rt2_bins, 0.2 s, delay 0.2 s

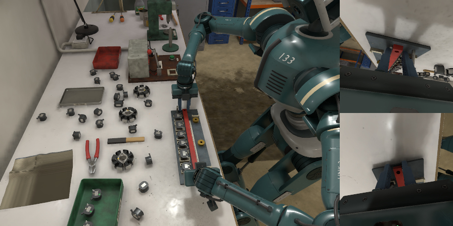R 371 -198 824, -1 -1 -100, -100 0 1, 26. L 372 162 824, 0 -65 -76, 100 1 0, 26. Base. Camera 504 659 1568, -6 -74 -67, -100 8 -1

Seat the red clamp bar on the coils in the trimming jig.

0 128 128 128 128 128 128 255 128 128 128 128 128 128 255 128 128 128
